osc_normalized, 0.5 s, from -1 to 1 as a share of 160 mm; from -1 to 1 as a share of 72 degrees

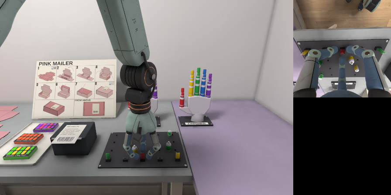R 361 -27 41, 1 0 -100, 4 100 0, 27, tips 0 -22 146, 19 11 147, -19 11 147. Base. Camera -16 -276 400, 80 48 -36, 51 -86 -3

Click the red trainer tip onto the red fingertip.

[0.002, 0.000, -0.036, 0.000, 0.000, 0.000, 0.70, 0.000, 0.026, -0.001, -0.030, -0.019, 0.002, 0.029, -0.017, 0.003, 0.000, 0.000, 0.000]
